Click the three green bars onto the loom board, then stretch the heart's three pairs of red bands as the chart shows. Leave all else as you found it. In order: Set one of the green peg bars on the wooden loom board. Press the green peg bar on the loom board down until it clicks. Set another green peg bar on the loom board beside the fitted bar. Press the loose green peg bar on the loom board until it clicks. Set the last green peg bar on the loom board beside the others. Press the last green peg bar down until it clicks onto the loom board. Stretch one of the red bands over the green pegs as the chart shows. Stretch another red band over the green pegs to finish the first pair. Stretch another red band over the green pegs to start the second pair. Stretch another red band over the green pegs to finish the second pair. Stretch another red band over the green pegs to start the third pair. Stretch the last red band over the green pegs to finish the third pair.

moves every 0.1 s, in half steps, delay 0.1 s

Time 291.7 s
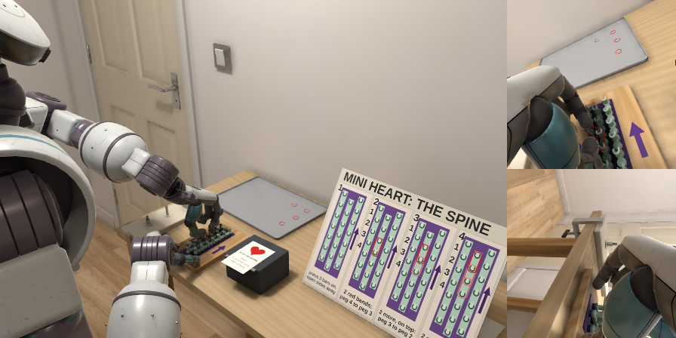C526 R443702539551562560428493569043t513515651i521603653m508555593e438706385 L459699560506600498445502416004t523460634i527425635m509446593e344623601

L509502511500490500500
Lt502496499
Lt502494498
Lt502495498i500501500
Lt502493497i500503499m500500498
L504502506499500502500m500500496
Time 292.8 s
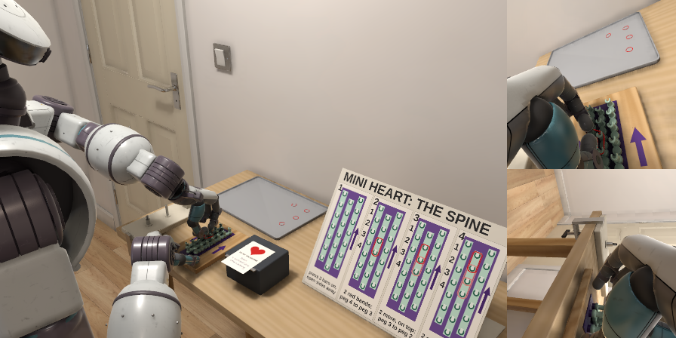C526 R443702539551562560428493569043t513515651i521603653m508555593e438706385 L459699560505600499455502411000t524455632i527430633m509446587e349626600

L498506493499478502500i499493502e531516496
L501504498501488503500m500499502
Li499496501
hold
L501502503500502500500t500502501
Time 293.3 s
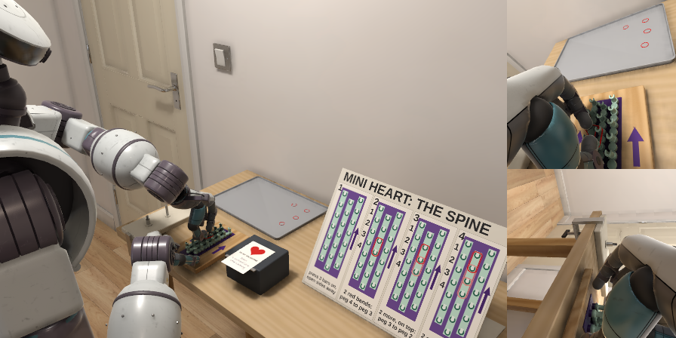C526 R443702539551562560428493569043t513515651i521603653m508555593e438706385 L458699558505600501470502405001t524457633i527425635m509446592e355630599

L501500504498512499500
L499498508498518499500
Rt513500501 L499500504498502499500i500499501
L499504497500484500500
L503506492500478500500t500499500i500500501
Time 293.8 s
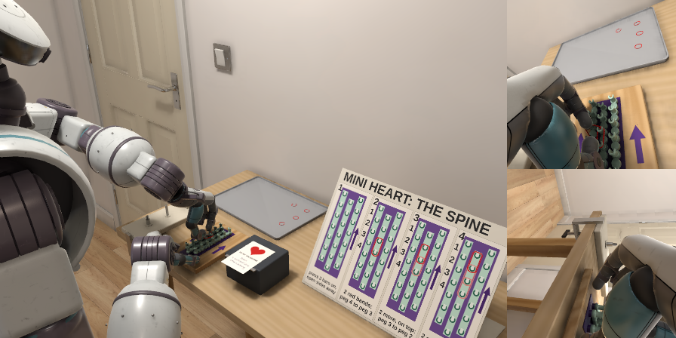C526 R443702539551562560428493569043t513515651i521603653m508555593e438706385 L458698558506600500464502407004t524459634i526423636m509445593e352628600

L506504494500482500500
L508504496499490502500
L508502496499496502500i499500500
L507502498t501501500
Li500501499
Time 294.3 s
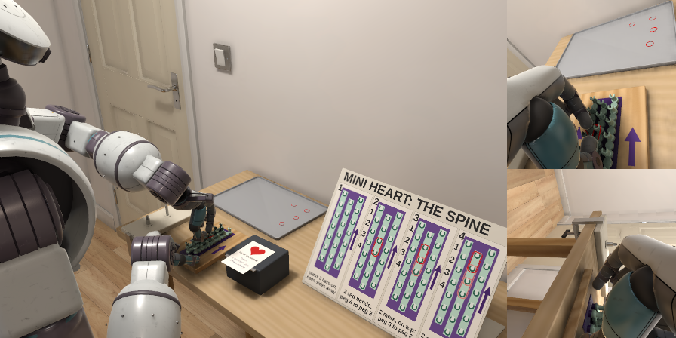C526 R443702539551562560428493569043t513515651i521603653m508555593e438706385 L459699556505600500477501403002t523457633i526424637m509445593e357632598

hold
Li500502499
Rt512501501 Li500502499
L503502499i500503498
L501502498
L498502495
Rt512501501i504496500 L496500492i500502499e501496503
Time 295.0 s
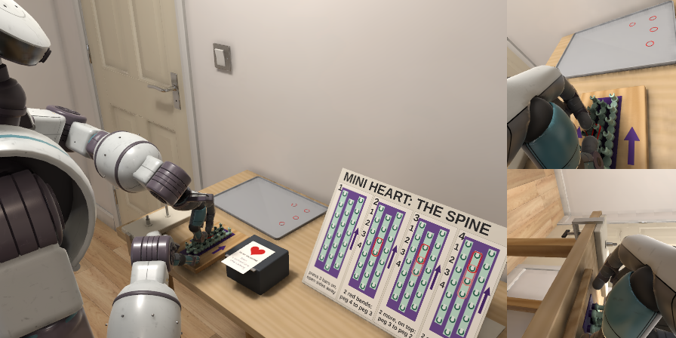C526 R443702539551562560428493569043t513515651i521603653m508555593e438706385 L458699556505600500477502403002t524458633i527426635m509445593e358633598

L496500492
L500500494
L505502491500500500500
L508502490i500499500
L510502491i500499501
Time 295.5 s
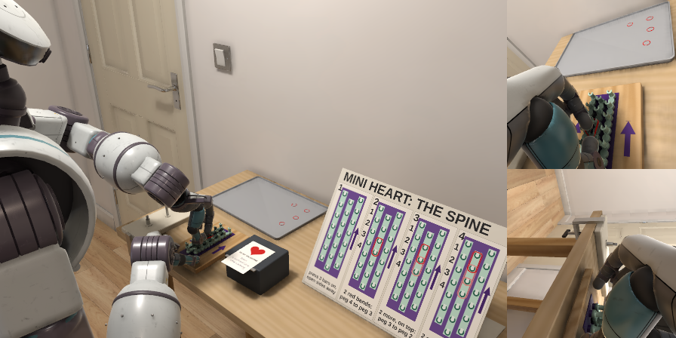C526 R443702539551562560428494569043t513515651i521603653m508555593e438707385 L458698553506600500476502403002t524458633i527427634m509445593e359633598

Ri505495501 L511502491
hold
hold
hold
hold
L501498503502508501500
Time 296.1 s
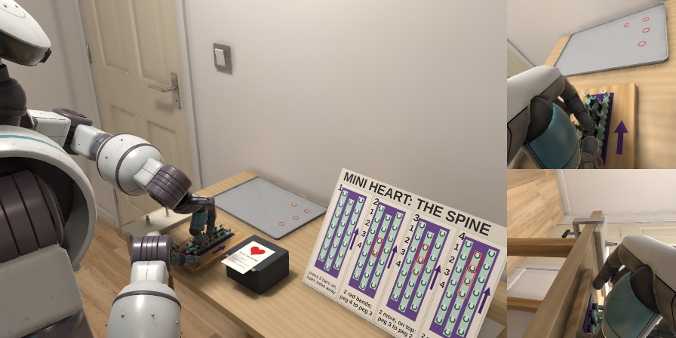C526 R443702539551562560428493569043t513515651i521603653m508555593e438707385 L460698551506600501477502403002t524458633i527426635m509445593e362634598

L501494504503516499500
L500494506501524498500
L499498510500530500500e464468511
L499500510500532500500e460464512
Rt512501501 L499500510498532499500
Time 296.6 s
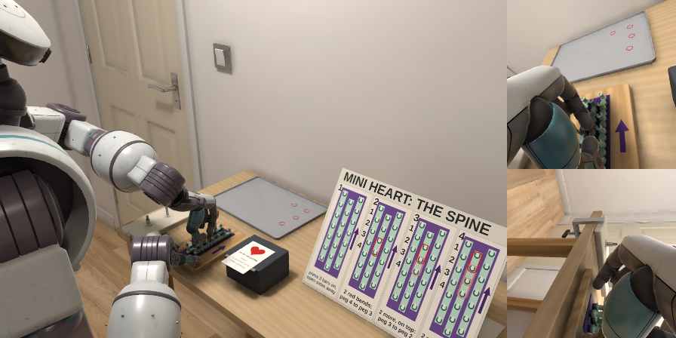C526 R443702539551562560428493569043t513515651i521603653m508555593e438707385 L459697552506600501460503408002t524458633i527426635m509445593e357630599

L499498510499532497500
L499498510499532497500
L499500510498532499500
L499502510498530499500
L499502508498530499500
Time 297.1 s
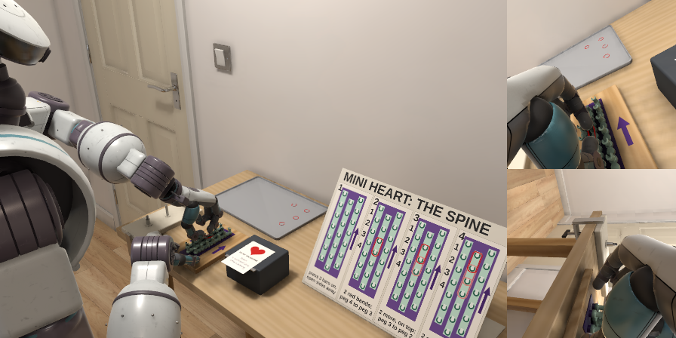C526 R443702539551562560428493569043t513515651i521603653m508555593e438706385 L459696554506600500435504424002t524458633i527426635m509445593e345622601

L499502508498532499500e461468503
L499502510496532499500
L499500510497530497500
L499502510498530499500
Ri506495501 L499502510498532499500
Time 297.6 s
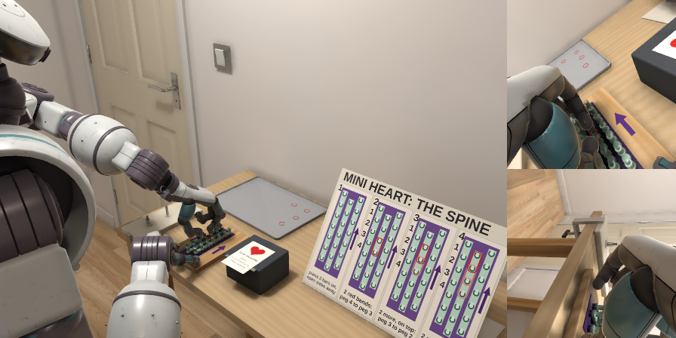C526 R443702539551562560428493569043t513515651i521603653m508555593e438706385 L458696555505600498416504447002t524458633i527426635m509445593e335615601

L499502508498532499500
L499502508498534499500
L501502509498536499500
L501502511498534499500
L501502511498534499500e489476502
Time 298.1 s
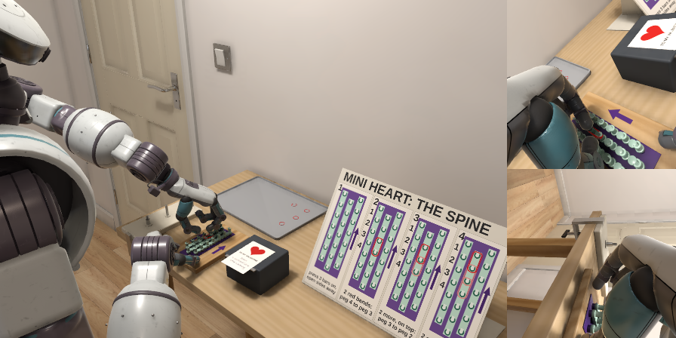C526 R443702539551562560428493569043t513515651i521603653m508555593e438706385 L457696557504600497403503476002t524458633i527426635m509445593e329610601

L501502509498532499500e495478502
L502502507498520499500e497486501
hold
hold
hold
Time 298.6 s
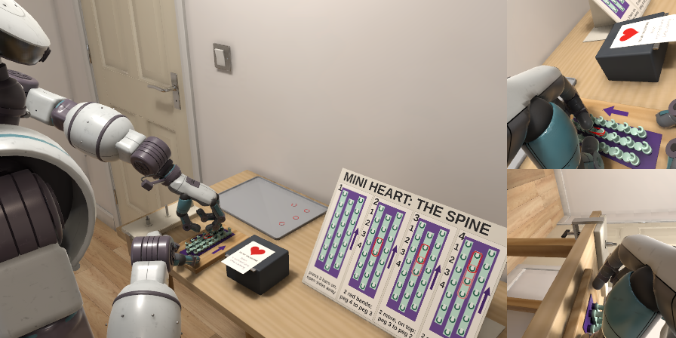C526 R443702539551562560428493569043t513515651i522603653m508555593e438706385 L457697558503600496400503498002t524458633i527426635m509445593e328606601

Ri505496500 L504502501498514499500t500496500i500503500
L504504499498526499500t500498499i500502499
L505506498499530497500t500492497i501507497m500500497
L507504498499532497500t500498500i500502500m500501500
Rt511501501 L506504500498532499500t500498499i500503499m500501500
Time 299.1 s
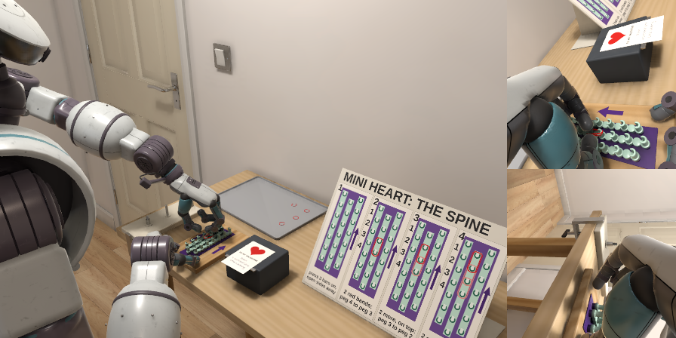C526 R443702539551562560428493569043t513515651i522603653m508555593e437706385 L458697557503600494401504514000t524455632i527429634m509445592e329605602

Ri505495501 L507504498496532499500t501493497i501507497m500500498
L507504498496530499500t500501501i500500501m500500501
L507504498498528499500t500497499i500503499m500500499
L505506498500528500500t499503502i499496502m500500502e523496506
L505506498500528500500
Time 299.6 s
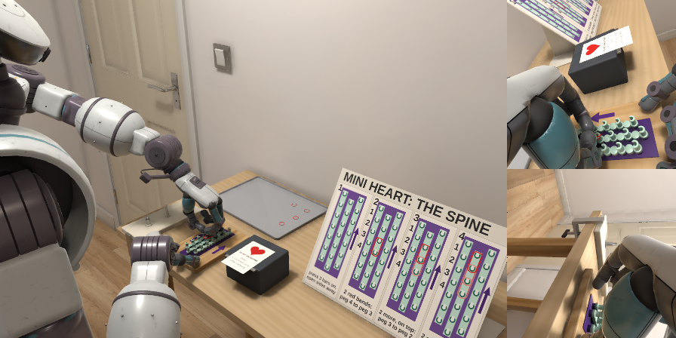C526 R443702539551562560428493569043t513515651i522603653m508555593e437706385 L459698556503600492409506541000t525452632i528433634m509446592e333603603

L505504498500526500500
L505506498499524502500
L503508499499516502500
L502510501
L501508503
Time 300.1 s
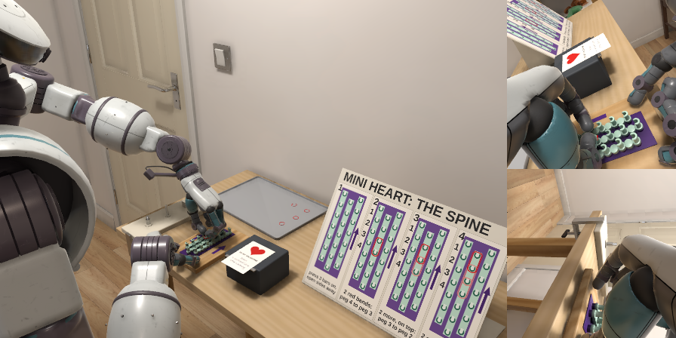C526 R443702539551562560428493569043t513515651i522603653m508555593e437706385 L459699555501600492421505561000t524453633i527430635m509446592e339604604

L501508503
hold
Ri504495501
Lt500501501
hold
Lt501503501i500498500
Ri505495500 Lt501505501i500497500
L501506503t500505501
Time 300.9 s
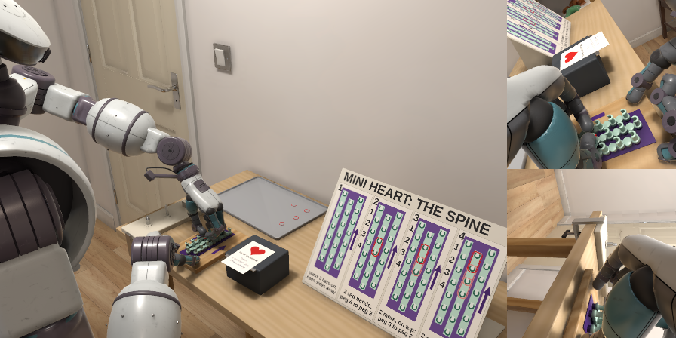C526 R443702539551562560428493569043t513515651i521603653m508555593e438706385 L459700555500600492421505561000t524454633i527429635m509446592e339605604

Lt500504501
hold
L501498503
L501492503
L501486504t499502500
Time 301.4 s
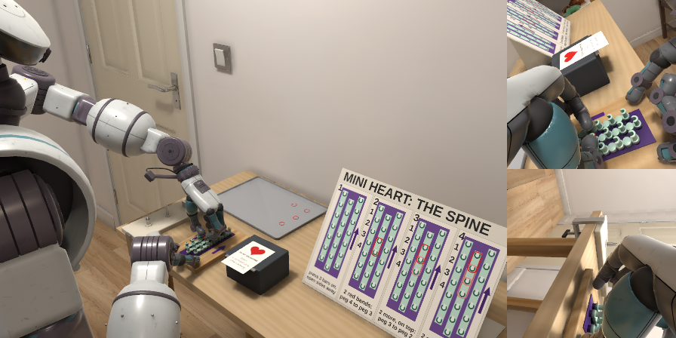C526 R443702539551562560428493569043t513515651i521603653m508555593e437706385 L459700555500600492421505561001t525458633i527427635m509446592e339605604

L501484503t500499500
hold
hold
Ri505495501
L503502503
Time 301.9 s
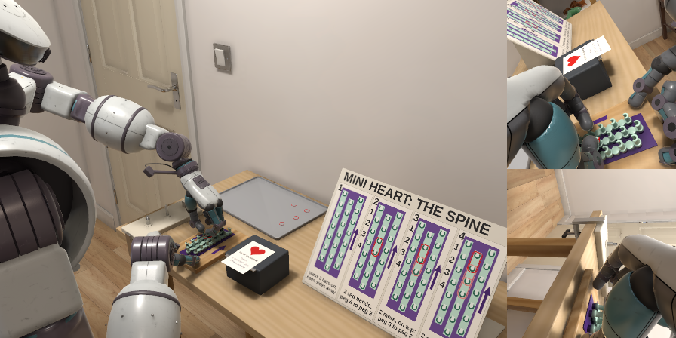C526 R443702539551562560428493569043t513515651i521603653m508555593e437706385 L459697555501600492421505561001t525458634i527427635m509446592e338604604

hold
hold
L501508503499500497500t499501499i499498500
L501514503498500495500
L501516503t500501500
L501514503
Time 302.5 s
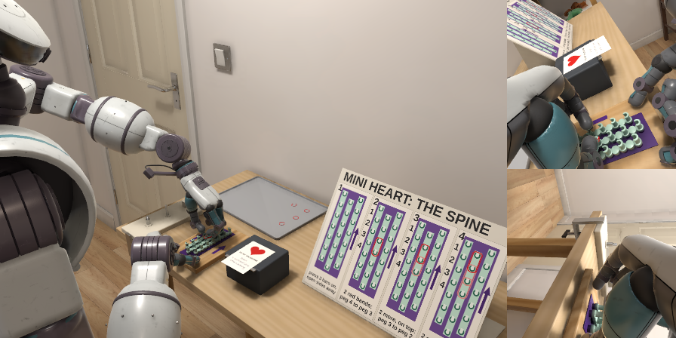C526 R443702539551562560428493569043t513515651i521603653m508555593e438706385 L460698555502600492421507561002t524458633i527425635m509446592e338605604

L502512501
Rt510501501 L502508501
L499508502
L499510504
hold
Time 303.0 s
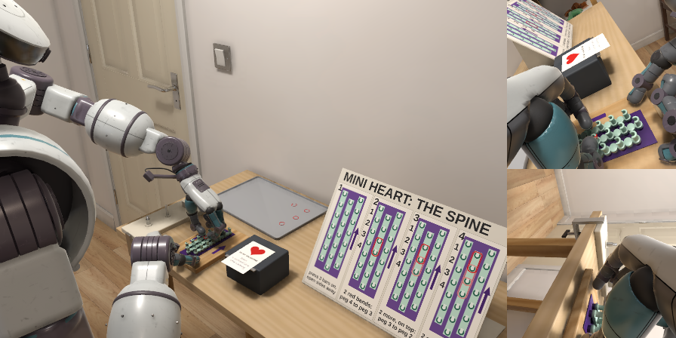C526 R443702539551562560428493569043t513515651i521603653m508555593e438706385 L459699555503600492421507561002t524458633i527425635m509446592e338605604

L499510504t500501501e504496501
Ri506495500 Lt500502501
Lt500503502
hold
hold
